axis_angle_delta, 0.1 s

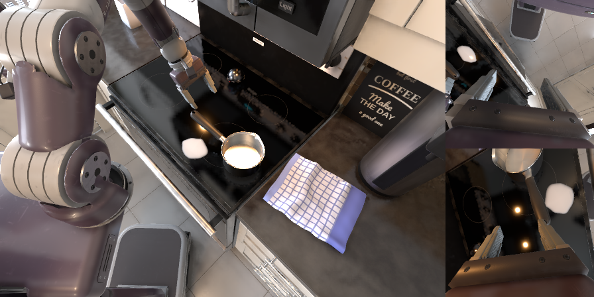R 455 -345 1052, -14 -39 -91, -65 73 -21, 75. L 285 -34 1199, 0 0 -100, 0 100 0, 94. Camera -85 -432 1617, 52 3 -86, 2 -100 -2

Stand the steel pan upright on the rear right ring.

right position: -1.0 -0.2 0.0; rotation: 0.03 0.04 1.00 1.5
left position: 0.0 0.0 0.0; rotation: -0.69 -0.72 0.03 0.1
